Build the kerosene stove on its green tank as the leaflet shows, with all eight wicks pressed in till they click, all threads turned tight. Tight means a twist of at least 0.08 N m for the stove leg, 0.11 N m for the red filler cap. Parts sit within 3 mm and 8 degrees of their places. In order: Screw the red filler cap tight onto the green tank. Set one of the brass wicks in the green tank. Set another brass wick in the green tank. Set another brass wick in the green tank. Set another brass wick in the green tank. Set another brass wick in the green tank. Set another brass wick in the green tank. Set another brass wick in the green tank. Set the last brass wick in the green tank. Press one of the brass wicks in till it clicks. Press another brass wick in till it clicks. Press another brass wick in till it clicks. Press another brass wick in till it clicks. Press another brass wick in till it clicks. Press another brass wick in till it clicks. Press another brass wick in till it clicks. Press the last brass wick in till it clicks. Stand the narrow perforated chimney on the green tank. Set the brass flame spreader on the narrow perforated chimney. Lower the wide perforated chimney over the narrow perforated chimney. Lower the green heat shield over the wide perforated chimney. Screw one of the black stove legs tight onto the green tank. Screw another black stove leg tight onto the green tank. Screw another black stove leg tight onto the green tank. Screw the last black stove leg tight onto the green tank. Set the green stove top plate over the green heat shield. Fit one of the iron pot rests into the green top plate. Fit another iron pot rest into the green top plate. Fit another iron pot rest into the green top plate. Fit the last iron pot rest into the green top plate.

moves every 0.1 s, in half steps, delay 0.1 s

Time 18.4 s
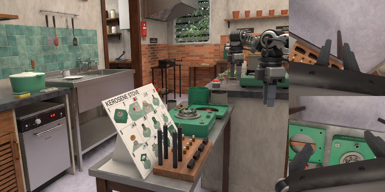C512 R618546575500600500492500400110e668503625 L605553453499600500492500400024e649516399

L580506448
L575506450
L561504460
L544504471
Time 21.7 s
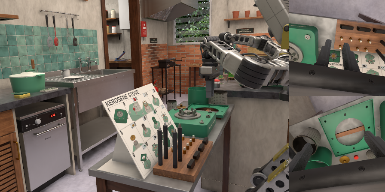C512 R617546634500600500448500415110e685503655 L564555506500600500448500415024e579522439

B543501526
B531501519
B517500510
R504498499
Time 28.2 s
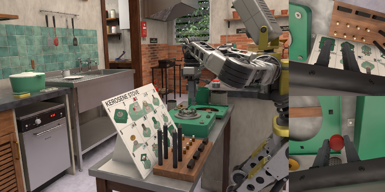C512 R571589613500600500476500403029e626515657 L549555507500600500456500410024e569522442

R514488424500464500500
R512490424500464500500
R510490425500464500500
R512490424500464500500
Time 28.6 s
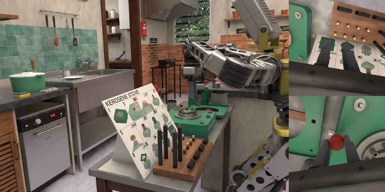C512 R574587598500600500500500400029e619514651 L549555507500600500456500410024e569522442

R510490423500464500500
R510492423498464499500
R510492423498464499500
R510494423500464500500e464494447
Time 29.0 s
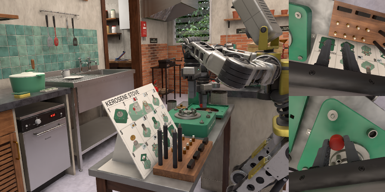C512 R577584579500600500531500405029e611513642 L549555507500600500456500410024e569522442

R510496425500464500500e466496446
R508504431500466500500e470500447
R508512441498470499500
R504516465498482499500
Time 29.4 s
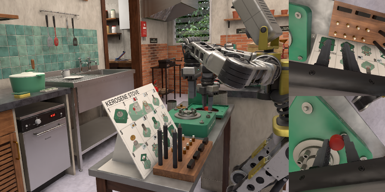C512 R579585563500600501555500417029e603513630 L549555507500600500456500410024e569522442

R501516490
R500510500
R499504502
hold
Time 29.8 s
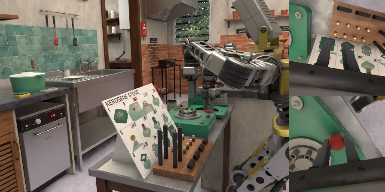C512 R579587560500600500560500420029e601515626 L549555507500600500456500410024e569522442

hold
R499506502
R499512502
R499512502
R500510500500508500500
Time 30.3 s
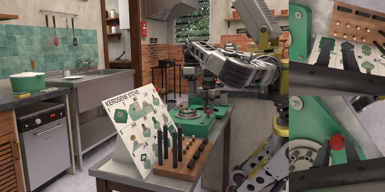C512 R579589560500600500559500420029e601516627 L549555507500600500456500410024e569522442

R499508497500546500500
R499504497500586500500
R501502498500604500500
R502502501500608500500
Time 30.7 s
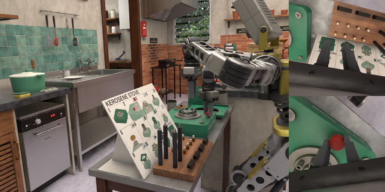C512 R579590560500600500529500404029e600516626 L549555507500600500456500410024e569522442

R502502501500608500500e501484496
R501502503500608500500
R499502502500608500500
R500504500500610500500
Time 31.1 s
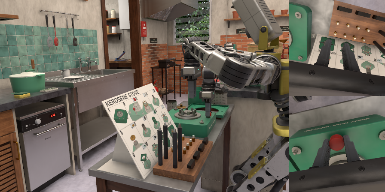C512 R579591560500600500449500414029e601513625 L549555507500600500456500410024e569522442

R498504499500610500500
R498502499501608498500e500484489
R498502499500608500500
R500502500500608500500
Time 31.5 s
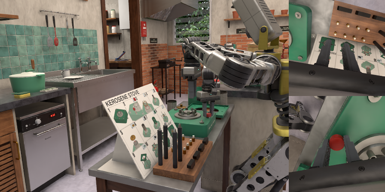C512 R579592560500600500402500479029e601511624 L549555507500600500456500410024e569522442

R500502500500608500500
R498502499502610501500
R498502499500610500500e503478486
R498502499500608500500
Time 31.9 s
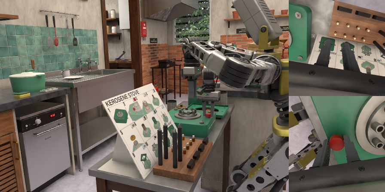C512 R579592560500600500419500558029e601508622 L549555507500600500456500410024e569522442

R498502499502608501500
R498502499500608500500
R497502501500608500500
R497502501502610501500
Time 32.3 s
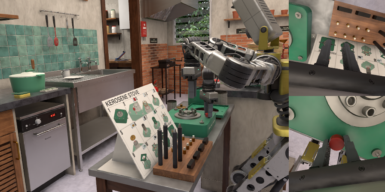C512 R579592560500600500487500599029e602503620 L549555507500600500456500410024e569522442

R497502501502610501500
R499502502500608500500
R499502502500608500500e507470475
R499502502503610499500
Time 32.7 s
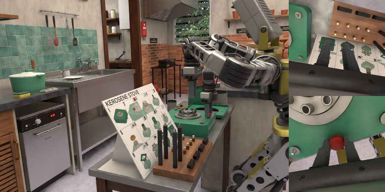C512 R579592560500600499565501576029e603498616 L549555507500600500456500410024e569522442

R499502502503610499500
R499502502500600500500
R499502502501562498500
R501502503503522499500
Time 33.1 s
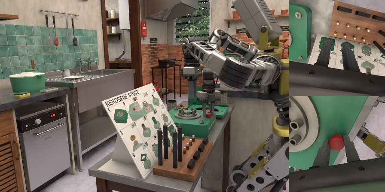C512 R579592560499600499600501506029e604492610 L549555507500600500456500410024e569522442

hold
hold
R501502503500454500510
R499502502500410500500
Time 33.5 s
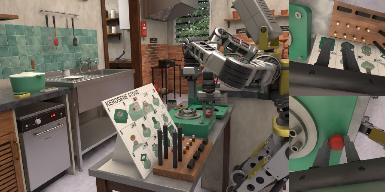C512 R579592560500600500600500496029e605491609 L549555507500600500456500410024e569522442

R500500500500394500500
R500500500500394500500
R500500500500394500500
R498500499500394500500
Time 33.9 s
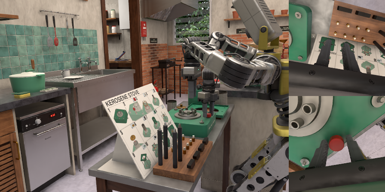C512 R579592560500600500576500565039e603497615 L549555507500600500456500410024e569522442

R500500500500392500500
R500500500500392500500
R500500500500394500500
R500500500500394500500
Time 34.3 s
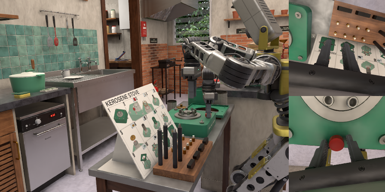C512 R579592560500600500515500599039e602503619 L549555507500600500456500410024e569522442

R501500498500394500500
R500500500500394500500
R500500500500394500500e499512508
R500500500500394500500
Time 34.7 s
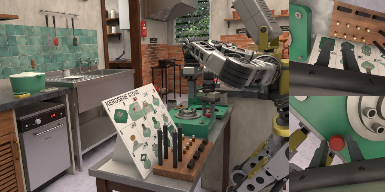C512 R579592560500600500439500579039e601507622 L549555507500600500456500410024e569522442

R501498498498392499500
R500500500498392499500
R500500500500394500500
R500500500500394500500e499506502
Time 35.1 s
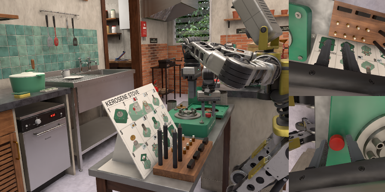C512 R579592560500600500400500499039e601511624 L549555507500600500456500410024e569522442

R498500499500394500500
R498500499500394500500
R500500500500394500500
R500500500500392500500
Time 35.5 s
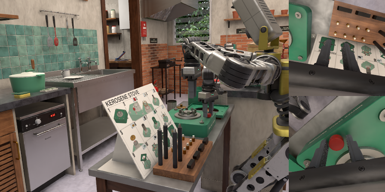C512 R579592560500600500431500427039e600513625 L549555507500600500456500410024e569522442

R500500500500392500500
R500500500500394500500
R501500498500394500500e499506502
R500500500500394500500
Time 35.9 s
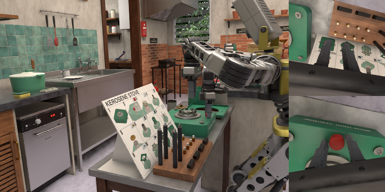C512 R579592560500600500506500400039e600516626 L549555507500600500456500410024e569522442

R500500500500394500500
R500500500500408500461
R500500500500484500500
R500500500500566500500e501490498
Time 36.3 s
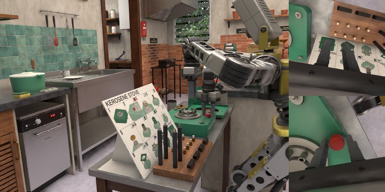C512 R579592560500600500568500427039e600518626 L549555507500600500456500410024e569522442

R500500500500604500500
R500500500500610500500
R500500500500610500500
R500500500500610500500e500488494
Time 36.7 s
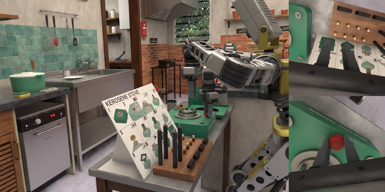C512 R579592560500600500528500404029e600516626 L549555507500600500456500410024e569522442

R500500500500610500500
R501500498500608500500
R501500498500608500500
R501500498500610500500e501482492
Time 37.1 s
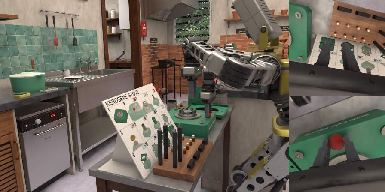C512 R579592560500600500439500420029e600514625 L549555507500600500456500410024e569522442

R501500498500610500500
R501500498500610500500
R499500497500610500500
R499500497500610500500
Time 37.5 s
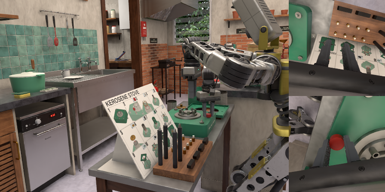C512 R579592560500600500402500481029e601511624 L549555507500600500456500410024e569522442

R499500497500610500500
R499500497500610500500e502480488
R499500497500610500500
R498500499500610500500
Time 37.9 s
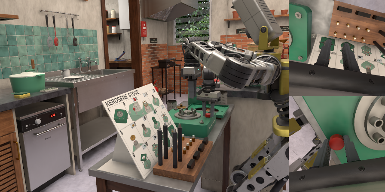C512 R579592560500600500420500560029e601508622 L549555507500600500456500410024e569522442

R498500499500610500500
R498500499502610501500
R498500499500610500500e503474480
R498500499500608500500
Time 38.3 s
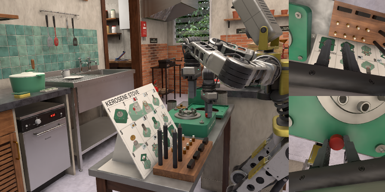C512 R579592560500600500502500600029e602503620 L549555507500600500456500410024e569523442

R498500499502608501500
R498500499502610501500
R497502501500610500500
R497502501500610500500
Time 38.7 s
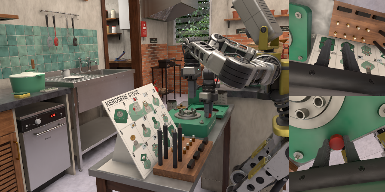C512 R579592560500600500568500574029e603498615 L549555507500600500456500410024e569522442

R499502502503610499500
R499502502501602498500
R499502502500564500500
hold
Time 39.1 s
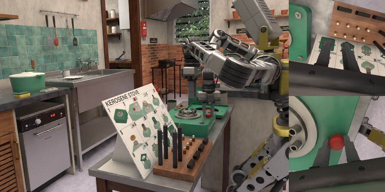C512 R579592560500600500600500491029e604492610 L549555507500600500456500410024e569522442

R499500502501504498500
hold
hold
R499500502500452500510
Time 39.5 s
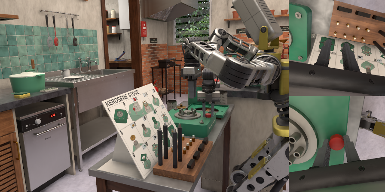C512 R579592560500600500598500480029e605491609 L549555507500600500456500410024e569522442

R499500502500406500500
R500502500501390498500
R501500498501390498500
R501500498500390500500
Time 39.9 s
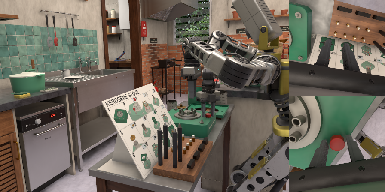C512 R578592560500600500593500535039e603496614 L549555507500600500456500410024e569522442

R500500500500390500500
R500500500500390500500
R500500500500392500500
R502500501498392499500
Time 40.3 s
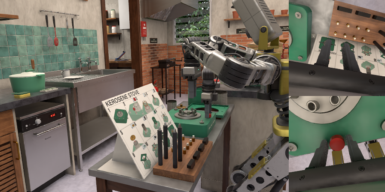C512 R578592560500600500536500593039e602502618 L549555507500600500456500410024e569522442

R500500500498390499500e498516512
R500500500500390500500
R500500500500390500500
R500500500500390500500
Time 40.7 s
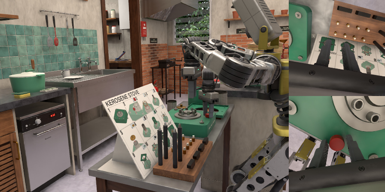C512 R579592560500600500455500589039e601506621 L549555507500600500456500410024e569522442

R500500500500390500500
R500500500500390500500
R500500500500390500500
R500500500498392499500
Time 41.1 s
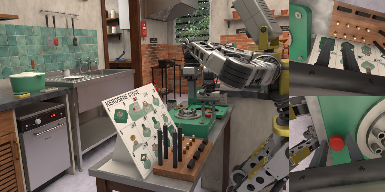C512 R579592560500600500404500526039e600510623 L549555507500600500456500410024e569522442

R500500500498392499500e500512506
R500502500500390500500
R500500500500390500500
R500500500500390500500
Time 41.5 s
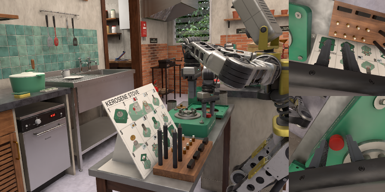C512 R579592560500600500416500446039e600513625 L549555507500600500456500410024e569522442

R500500500500390500500
R500500500500390500500e499504497
R500500500500390500500
R500500500500390500500
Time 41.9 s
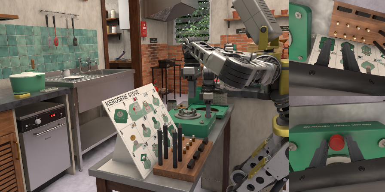C512 R579592560500600500483500401039e600516625 L549555507500600500456500410024e569522442

R500500500500390500500
R500500500500392500500
R500500500500406500461
R500500500500482500500
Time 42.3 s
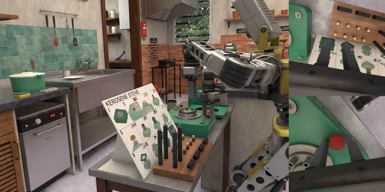C512 R579592560500600500554500416039e600518626 L549555507500600500456500410024e569522442

R500500500500566500500e499490496
R500500500500604500500
R500500500500610500500
R500500500500610500500
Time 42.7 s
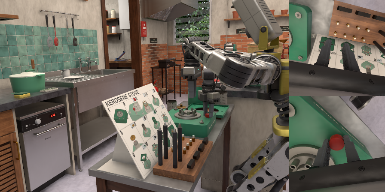C512 R579592560500600500539500408029e600517626 L549555507500600500456500410024e569522442

R500500500500610500500
R500500500500610500500e500488494
R500500500500610500500
R500500500500610500500
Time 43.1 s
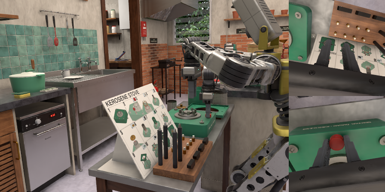C512 R579592560500600500457500410029e600515625 L549555507500600500456500410024e569522442

R500500500500608500500e501484492
R501500498500608500500
R501500498500610500500
R499500497500610500500
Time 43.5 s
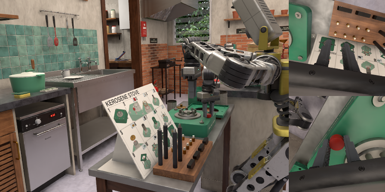C512 R579592560500600500408500460029e600512624 L549555507500600500456500410024e569523442

R498500499500610500500
R498500499500610500500e501482490
R498500499500610500500
R498500499500610500500
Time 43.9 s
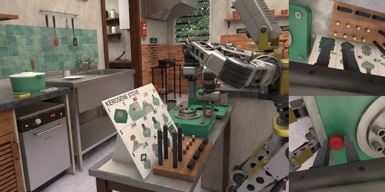C512 R579592560500600500414500551029e601509623 L549555507500600500456500410024e569523442

R498500499500610500500
R498500499500610500500
R498500499500610500500
R498500499500610500500e503476484
